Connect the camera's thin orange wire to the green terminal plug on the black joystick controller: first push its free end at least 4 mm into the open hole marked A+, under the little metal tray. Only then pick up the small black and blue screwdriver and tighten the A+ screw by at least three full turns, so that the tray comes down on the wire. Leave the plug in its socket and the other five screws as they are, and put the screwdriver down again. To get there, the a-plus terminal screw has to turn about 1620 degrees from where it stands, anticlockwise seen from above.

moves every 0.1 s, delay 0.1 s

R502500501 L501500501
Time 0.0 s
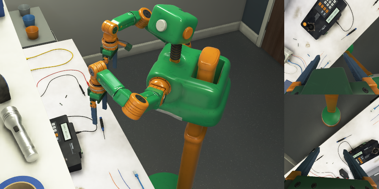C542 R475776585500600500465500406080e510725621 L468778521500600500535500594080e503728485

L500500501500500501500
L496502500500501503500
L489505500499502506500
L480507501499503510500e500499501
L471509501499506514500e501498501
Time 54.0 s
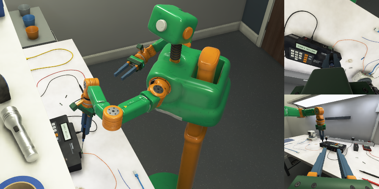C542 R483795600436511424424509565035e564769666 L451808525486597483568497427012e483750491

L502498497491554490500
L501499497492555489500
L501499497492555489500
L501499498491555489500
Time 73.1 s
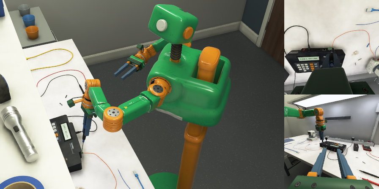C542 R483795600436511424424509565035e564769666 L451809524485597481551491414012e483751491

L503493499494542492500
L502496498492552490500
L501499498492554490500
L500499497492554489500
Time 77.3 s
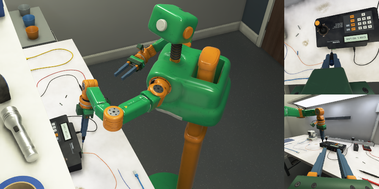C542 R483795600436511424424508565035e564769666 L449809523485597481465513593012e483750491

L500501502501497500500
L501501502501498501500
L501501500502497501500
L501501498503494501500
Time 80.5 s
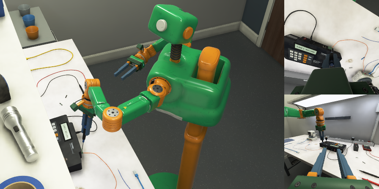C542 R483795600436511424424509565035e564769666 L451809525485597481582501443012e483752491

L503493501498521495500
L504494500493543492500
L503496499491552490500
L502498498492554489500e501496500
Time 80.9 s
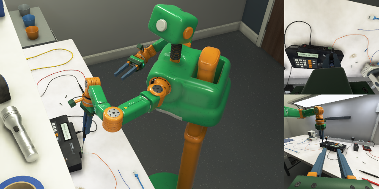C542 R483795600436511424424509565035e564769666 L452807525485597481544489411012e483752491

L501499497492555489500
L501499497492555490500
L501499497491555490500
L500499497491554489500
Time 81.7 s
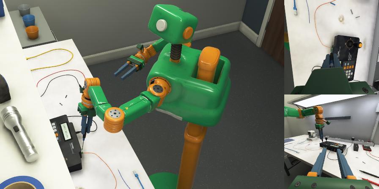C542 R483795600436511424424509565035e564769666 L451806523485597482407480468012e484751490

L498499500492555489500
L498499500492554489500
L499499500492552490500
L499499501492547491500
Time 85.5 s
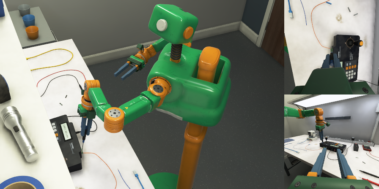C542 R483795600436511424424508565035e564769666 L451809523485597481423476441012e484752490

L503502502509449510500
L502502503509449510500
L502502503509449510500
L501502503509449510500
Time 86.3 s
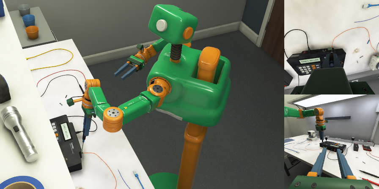C542 R483795600436511424424509565035e564769666 L451809524485597481552491415012e483752491

L502495502502496501500
L503493501498521496500
L503494499494542492500
L502496498491552490500
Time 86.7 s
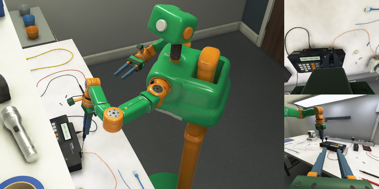C542 R483795600436511424424509565035e564769666 L452807525485597482528487405012e484752490

L501498497491554489500
L500499497491554489500
L500499497492554489500e501497500
L500499498492554489500
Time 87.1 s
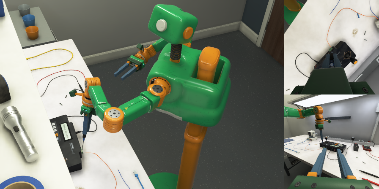C542 R483795600436511424424509565035e564769666 L451807523486597482450477417012e484751490

L499499498492554490500
L499499499492555490500
L499499499491555489500
L499499499491554489500
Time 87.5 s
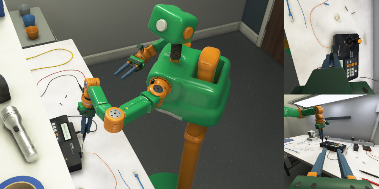C542 R483795600436511424424509565035e564769666 L451806523485597482403482482012e484751490

L498499500492550490500
L499499500495532494500
L500499500498512498500
hold
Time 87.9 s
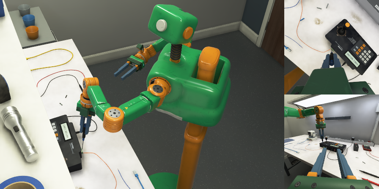C542 R483795600436511424424509565035e564769666 L450806523485597482405491531012e484751490

L501500500500500500500
hold
L501500500500504499500
L501499501497523496500e500496501
L500499501493542492500
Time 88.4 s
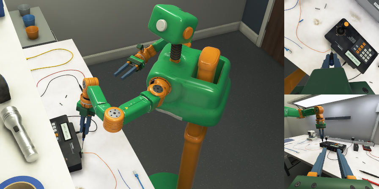C542 R483795600436511424424509565035e564769666 L450806523485597482410494544012e484751490

L499499501492550490500
L499500502493546490500
L500500501495529494500
hold
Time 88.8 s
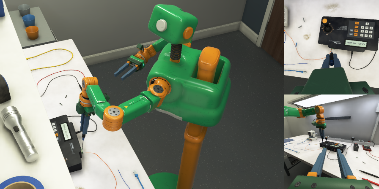C542 R483795600436511424424509565035e564769666 L449806524486597482452509587012e483750491

hold
hold
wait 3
L500503499
L499506498500499501500
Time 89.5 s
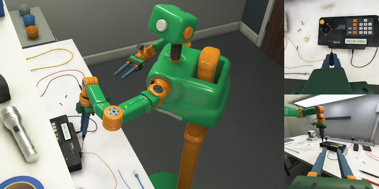C542 R483795600436511424424509565035e564769666 L449806523486597482453510588012e483751491

L500506498
L501504500
L502502501501500500500
L503501501
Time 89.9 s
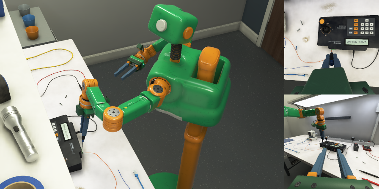C542 R483795600436511424424509565035e564769666 L449808523485597482452509587012e483751490

L503501499
L502501498
L502501498500499499500
L502500499500498499500
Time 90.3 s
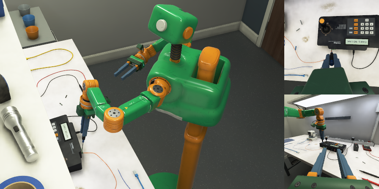C542 R483795600436511424424509565035e564769666 L449809523485597482452508587012e484751490

L501500500500497500500
L501500501500497500500
L500501502500498500500
L500501502501498500500
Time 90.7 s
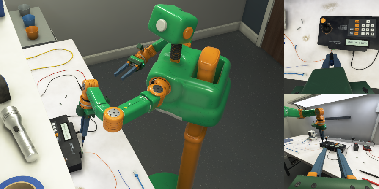C542 R483795600436511424424508565035e564769666 L449809523485597481449509585012e483751491

L500501502501498500500
L500501502502498500500
L501500500502497501500
L502501499502494502500
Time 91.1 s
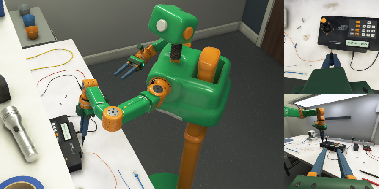C542 R483795600436511424424509565035e564769666 L449809523485597481445508583012e483751491

L502501499503486503500
L502501499504476504500
L502501499506464507500
L503501499508455509500
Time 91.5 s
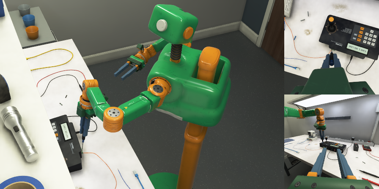C542 R483795600436511424424509565035e564769666 L449809523485597481420500560012e484752490

L504501499509452510500e502498499
L504501500509451510500
L503501500509450509500
L503502501509450509500
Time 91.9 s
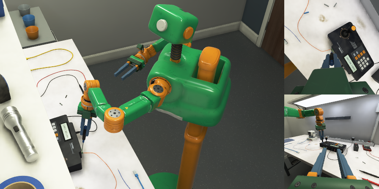C542 R483795600436511424424508565035e564769666 L450809522485597481402483492012e484752490

L504502501509450509500
L504502502509451510500
L503502502509451509500
L502502503509450509500
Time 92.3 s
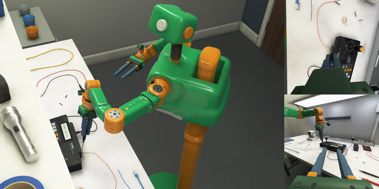C542 R483795600436511424424508565035e564769666 L451809523485597481436476427012e484752490

L502502503509450509500e499498502
L502502503508452510500
L502501503508457509500
L501501502507465507500
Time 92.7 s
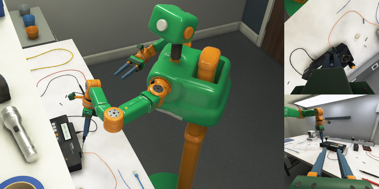C542 R483795600436511424424509565035e564769666 L451809524485597481502481402012e484752490

L501501501505479503500
hold
L502501501501499500500
hold
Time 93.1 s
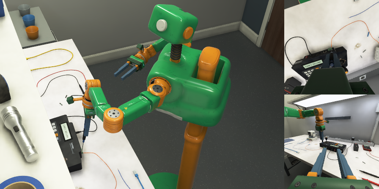C542 R483795600436511424424509565035e564769666 L451809524485597481521485403012e484752490

L501501501
L501501501501498500500
L501501502504482503500
L500501502506466506500
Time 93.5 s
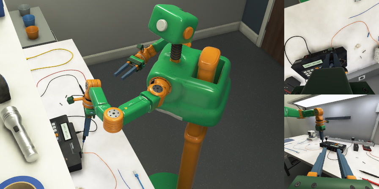C542 R483795600436511424424509565035e564769666 L451809524485597481532487406012e483752490

L500501503508458508500
L500501502508457508500
L500501502507461508500
L500501502506468506500
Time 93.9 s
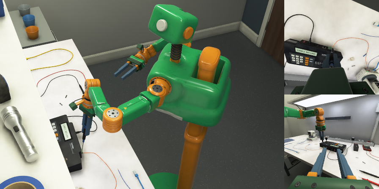C542 R483795600436511424424509565035e564769666 L451809525485597481581501441012e483753491

L501498502504481503500
L501494502e501495499
L502492502
L503492501
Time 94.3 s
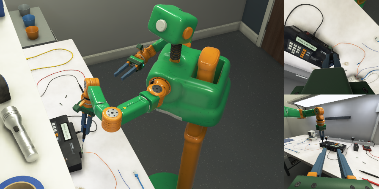C542 R483795600436511424424509565035e564769666 L451808525486597482589505456012e483752491

hold
L501498500
hold
hold
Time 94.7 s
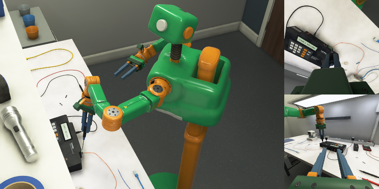C542 R483795600436511424424509565035e564769666 L451806526486597482589505455012e483751491

hold
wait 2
L502497501
L502493502499502500500
L504490504498507498500
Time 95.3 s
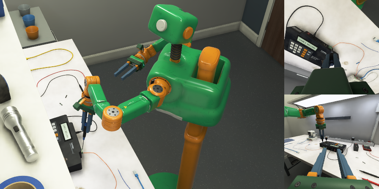C542 R483795600436511424424509565035e564769666 L451806526486597482589505455012e482751492

L507490507497514496500
L509491510495524492500
L512494513493533489500
L513497516491540486500
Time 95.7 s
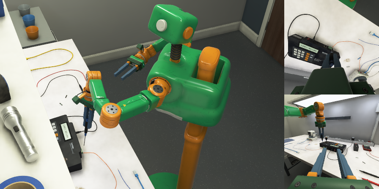C542 R483795600436511424424509565035e564769666 L454802529489597480574495432012e479749496

L514501517491545484500e488489522
L515503517491547482500e490484523
L515502516492548481500e492484523
L515502517494548479500e492489524
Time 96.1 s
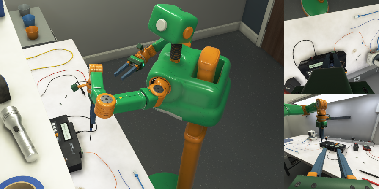C542 R483795600436511424424509565035e564769666 L460802537495596472512472405012e474744506

L514502517495547478500e493491525
L514503516496546478500e494494526
L514503516496546478500e495495526
L514503516497544478500e496497526
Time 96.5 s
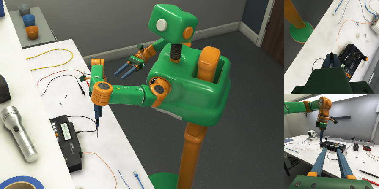C542 R483795600436511424424509565035e564769666 L465803544503594465440474424012e471740517

L513506515498540478500e496502524
L511511512499533482500
L508516508500525486500
L505520504500515491500
